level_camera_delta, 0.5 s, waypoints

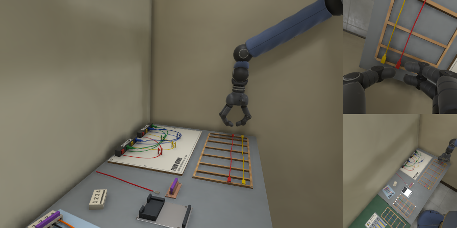R 337 376 1157, -1 100 0, -100 -1 -3, 16, tips 0 -20 159, 15 19 160, -15 19 160. Base. Camera 446, 1 27 96, 100 -4 0

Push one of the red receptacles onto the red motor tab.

R496562483500500495501t500499500i500501500m500500500 B500500499
